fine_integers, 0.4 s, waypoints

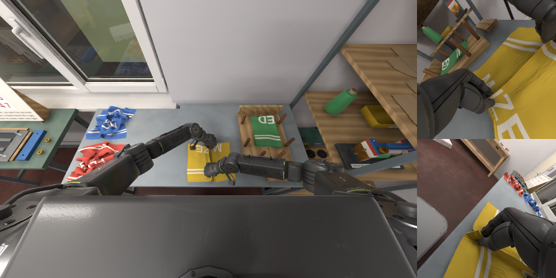R 293 -9 14, 1 0 -100, -1 100 0, 0, tips 13 28 105, 19 41 105, 7 41 105, -8 36 47, -18 35 43. L 459 -11 13, 0 0 -100, -1 100 0, 1, tips 13 -29 104, 19 -41 105, 4 -44 104, -8 -36 47, -18 -35 43. Base. Head 0 62. Camera 116 1 761, 47 0 -88, 0 -100 0
29333,-948,1440,-225,31331,-9,13,1257,2832,10519,1850,4114,10522,679,4097,10527,-832,3582,4705,-1849,3499,4301,45874,-1107,1293,195,-31408,-73,95,1347,-2903,10368,1878,-4143,10492,433,-4372,10406,-830,-3568,4704,-1828,-3466,4262,0,0,0,6,10806

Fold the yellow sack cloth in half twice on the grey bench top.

29255,-1698,1095,-210,31375,-40,0,1481,5012,9708,1676,3219,10208,386,3114,10018,-836,3599,4664,-1828,3535,4299,45987,-1580,1032,218,-31407,-72,0,1423,-4541,9738,1701,-3302,10120,415,-3829,10071,-841,-3559,4671,-1819,-3533,4280,-4,-10,0,11,10805
